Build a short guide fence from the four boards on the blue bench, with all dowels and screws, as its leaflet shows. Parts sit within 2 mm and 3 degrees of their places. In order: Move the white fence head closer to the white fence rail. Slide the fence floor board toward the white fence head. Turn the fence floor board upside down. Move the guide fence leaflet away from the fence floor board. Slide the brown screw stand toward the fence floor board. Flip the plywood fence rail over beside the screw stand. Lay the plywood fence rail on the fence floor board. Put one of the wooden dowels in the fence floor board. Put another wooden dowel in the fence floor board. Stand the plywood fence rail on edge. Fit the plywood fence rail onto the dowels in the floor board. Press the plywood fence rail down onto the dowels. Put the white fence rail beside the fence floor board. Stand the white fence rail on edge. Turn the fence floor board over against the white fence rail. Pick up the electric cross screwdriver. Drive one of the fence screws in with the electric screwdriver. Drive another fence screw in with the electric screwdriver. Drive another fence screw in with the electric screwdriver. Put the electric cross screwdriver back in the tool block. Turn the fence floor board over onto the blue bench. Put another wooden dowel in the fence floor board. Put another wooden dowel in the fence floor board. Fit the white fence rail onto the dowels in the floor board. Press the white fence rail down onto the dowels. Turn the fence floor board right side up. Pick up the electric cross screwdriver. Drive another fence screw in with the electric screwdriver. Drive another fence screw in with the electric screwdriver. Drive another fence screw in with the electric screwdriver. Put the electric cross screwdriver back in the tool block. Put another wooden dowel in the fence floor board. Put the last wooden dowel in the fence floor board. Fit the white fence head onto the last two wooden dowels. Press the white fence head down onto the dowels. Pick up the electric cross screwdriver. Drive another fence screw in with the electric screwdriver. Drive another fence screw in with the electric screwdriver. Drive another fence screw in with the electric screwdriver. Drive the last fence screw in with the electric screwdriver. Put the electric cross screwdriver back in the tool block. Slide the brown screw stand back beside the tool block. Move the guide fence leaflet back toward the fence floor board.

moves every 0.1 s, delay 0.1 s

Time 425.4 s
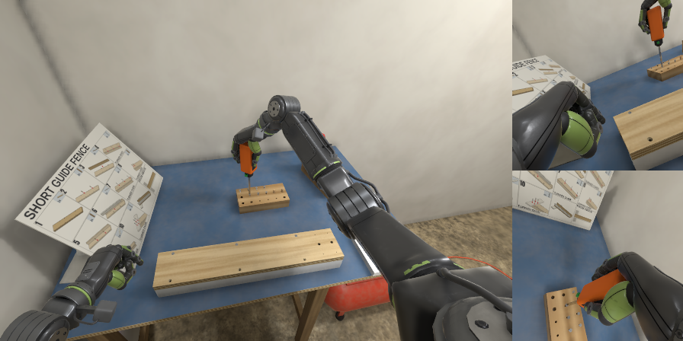C539 R491614401500600502412498547036t515521624i522571625m504571625r488571622l472568609e549590330 L427635328526583549516546413000t521456580i517452624m506456575r490460566l478462559e407623209

R501502499
R501498499
R501495498
R501491498
R500486498
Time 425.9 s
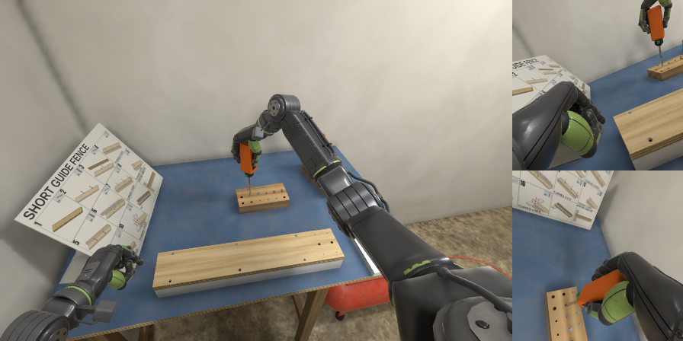C539 R491614401500600501412499547036t515521624i522571625m504571625r488571622l472568609e549590329 L427635327526583549516546413000t521456580i517452624m506456575r490460566l478462559e407623209

R500482498
R500482498
R500483498
R500483499
R500484499
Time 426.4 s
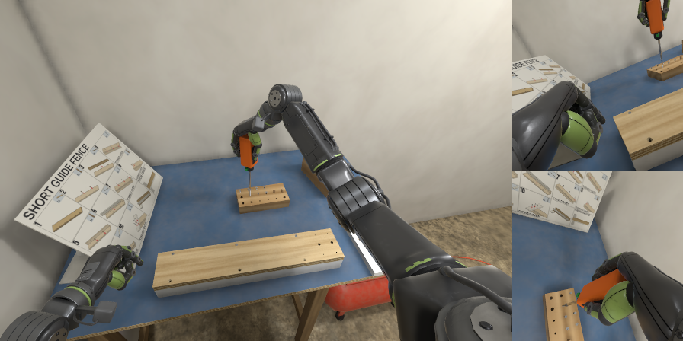C539 R491607400500600502412499547036t515521624i522571625m504571625r488571622l472568609e548587331 L427635327526583549516546413000t521456580i517452624m506456575r490460566l478462559e407623209

R500490498r501491497
hold
R500497498
hold
R500495498
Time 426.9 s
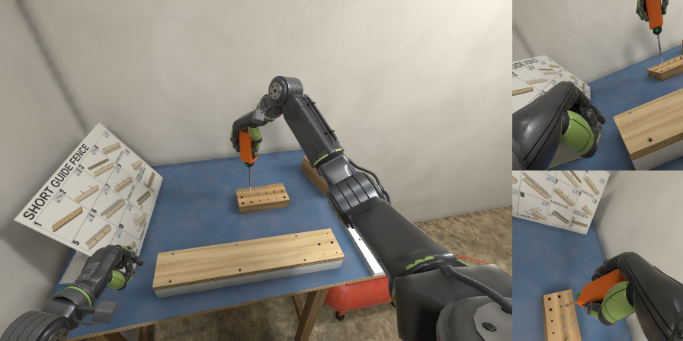C539 R491603400500600502412499547036t515521624i522571625m504571625r488571621l472568609e548585331 L427635327526583549516546413000t521456580i517452624m506456575r490460566l478462559e407623209

R498486495
R494476488e500492503
R487475476500497500500
R481481465500494500500
R476489458500492500500
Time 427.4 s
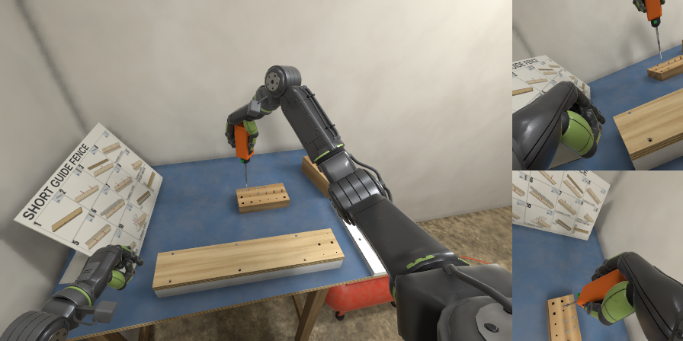C539 R488596395500600502411499546036t515521624i522571625m504571625r488571621l472568609e548583332 L427635327526583549516546413000t521456580i517452624m506456575r490460566l478462559e407623208

R475495456500492499500
R475498455500491499500
R475499455500491500500
R475498456499491500500
R475498455499491500500
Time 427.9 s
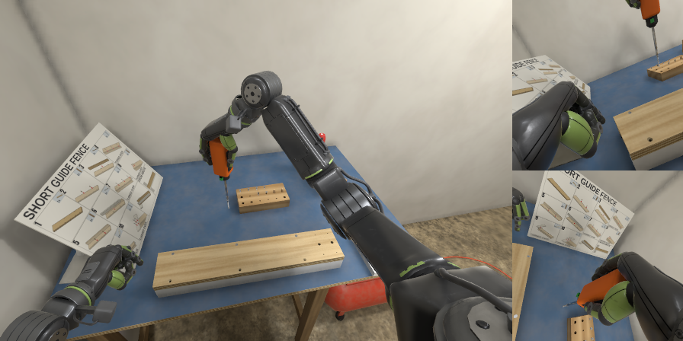C539 R474594370500600502405499530036t515521624i522571625m504571625r488571621l472568609e546590329 L427635327526583549516546413000t521456580i517452624m506456575r490460566l478462559e407623209

R475498455500491500500
R475498455500491500500
R475497456500491500500
R475498456499491500500
R476498456499491500500
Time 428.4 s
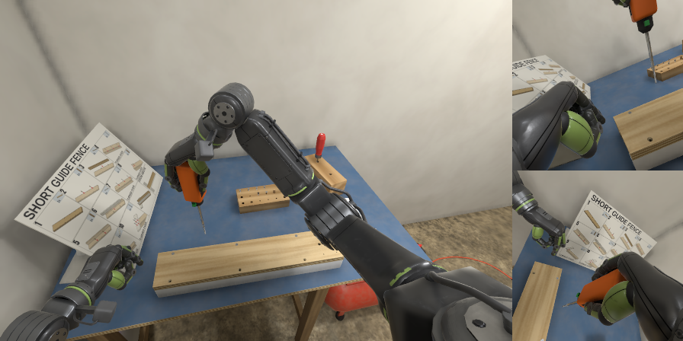C539 R461593347500600502401499514036t515521624i522571625m504571625r488571621l472568609e538594326 L427635327526583549516546413000t521456580i517452624m506456575r490460566l478462559e407623209

R476499456500491500500
R476500456500491501500e483500496
R477502458500492501500e489497499
R484508469500495500500e496497501
R491513481e503499501
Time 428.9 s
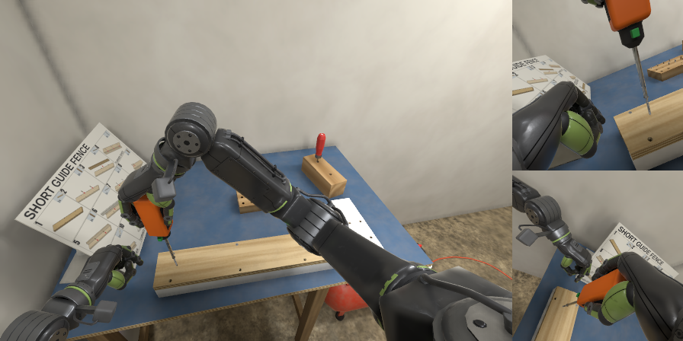C539 R448595324499600502400499498036t515521624i522571625m504571625r488571621l472568609e529595324 L427635327526583549516546413000t521456580i517452624m506456575r490460566l478462559e407623209

R497509492e505500501
hold
hold
hold
Rt504548478i497471489m501485495
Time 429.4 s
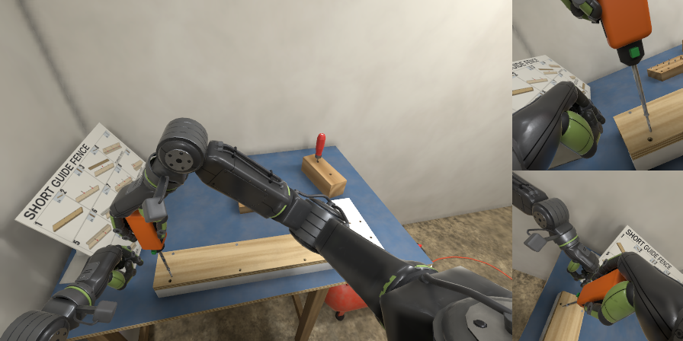C539 R446598321499600501400499498036t515521624i522571625m504571625r488571621l472568609e530595324 L427635327526583549516546413000t521456580i517452624m506456575r490460566l478462559e407623209

hold
hold
R502499500i501472490r501492498
hold
hold
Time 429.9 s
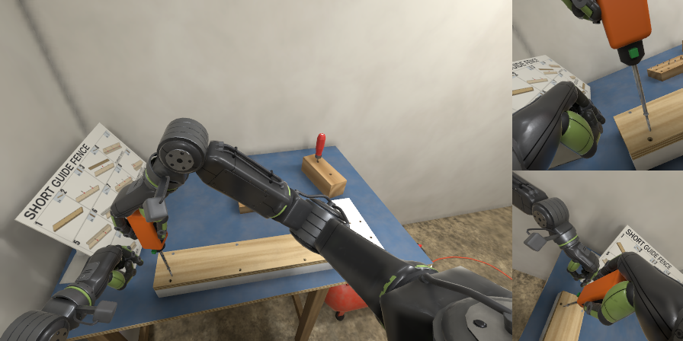C539 R446599321499600501400499498035t516521624i518572625m504571625r488569621l472568609e530596324 L427635327526583549516546413000t521456580i517452624m506456575r490460566l478462559e407623209

hold
R498498495
R495498492
Rt502548478
R500498498
R501498499
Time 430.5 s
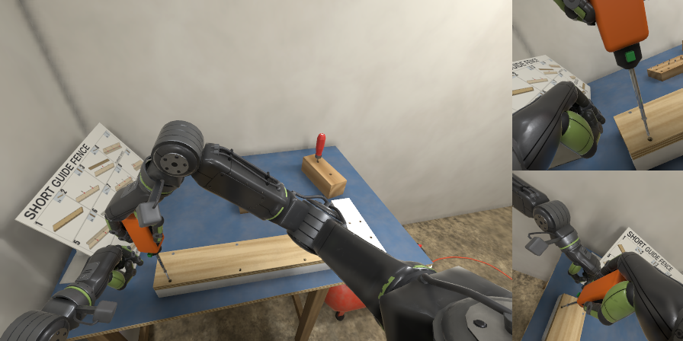C539 R445599319499600501400499498035t516521624i518572625m504571625r488570621l472568609e529596324 L427635327526583549516546413000t521456580i517452624m506456575r490460566l478462559e407623209

hold
hold
R502500499t501548478r501493498
R502502499
R502502499
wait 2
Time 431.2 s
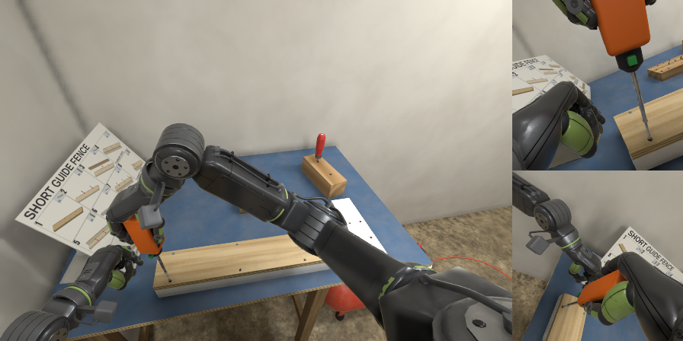C539 R445600319499600501400499498035t516521624i518572625m504571625r488570621l472568609e529596324 L427635327526583549516546413000t521456580i517452624m506456575r490460566l478462559e407623209

hold
R501499500
R501501500t500548478i502471490
R501503499
R501503499
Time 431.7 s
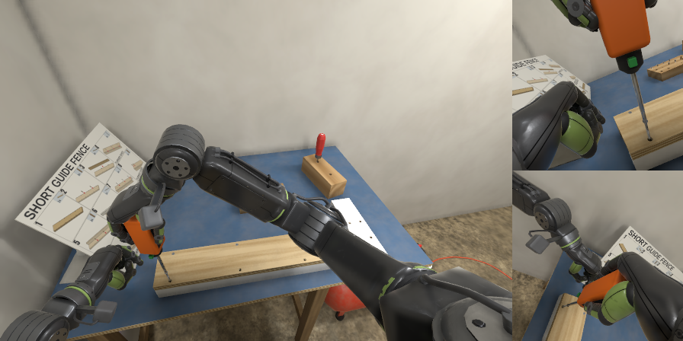C539 R445600319499600501400499498035t516521624i518572625m504571625r488570621l472568609e530597324 L427635327526583549516546413000t521456580i517452624m506456575r490460566l478462559e407623209

R501503499
R501503499
R501503499
R501503499
R502503499
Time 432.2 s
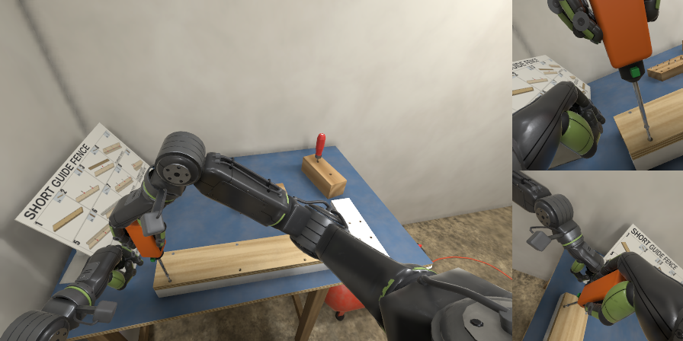C539 R445603319499600501400499498035t514521624i518571625m504571625r488571621l472568609e530598323 L427635327526583549516546413000t521456580i517452624m506456575r490460566l478462559e407623209

R502503500
R501503500
R501503499
R501503499
R501505499
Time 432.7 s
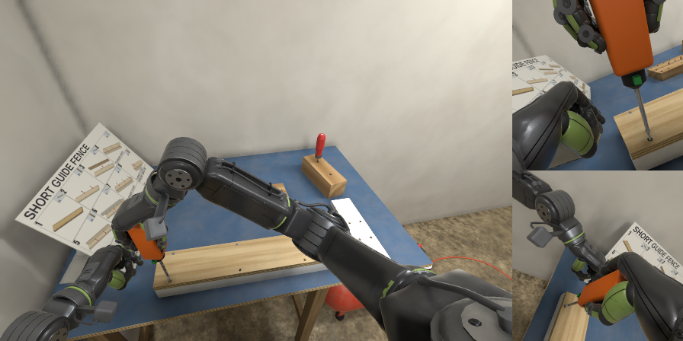C539 R445606319499600501400499498035t514521624i518571625m504571625r488571621l472568609e531600322 L427635327526583549516546413000t521456580i517452624m506456575r490460566l478462559e407623209

R501498500
hold
hold
hold
hold
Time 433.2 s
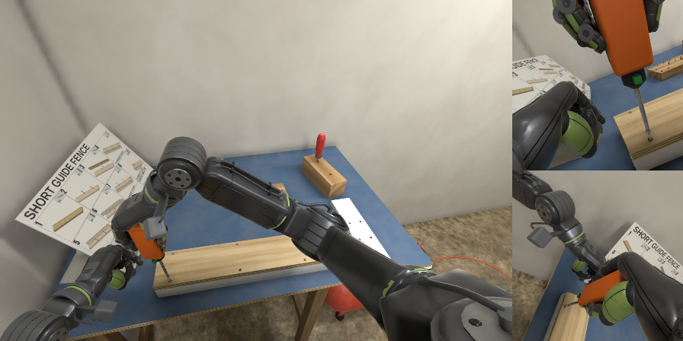C539 R445605319499600501400499498036t512521624i519571625m504571625r488572621l472568609e531599322 L427635327526583549516546413000t521456580i517452624m506456575r490460566l478462559e407623209

hold
R501499499
R501502500t505548478i502472490r500492498
R501505500
R502508500500500500500
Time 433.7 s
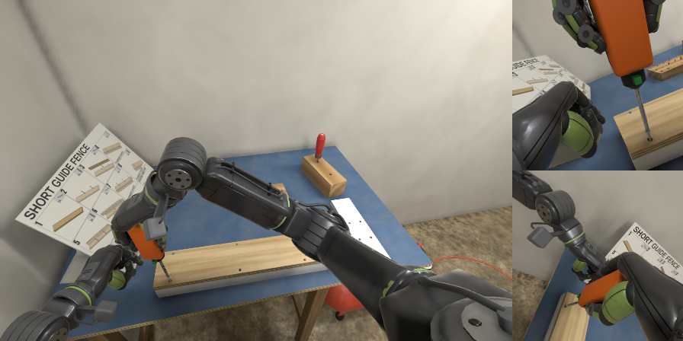C539 R445606319499600501400499497036t512521624i520571625m504572625r488572621l472568609e531600322 L427635327526583549516546413000t521456580i517452624m506456575r490460566l478462559e407623209

R502510500i498473490
R502511500
R501512500t507548478i498474491
R501513501t509549477i499473491m500485495r500493499
R502513501
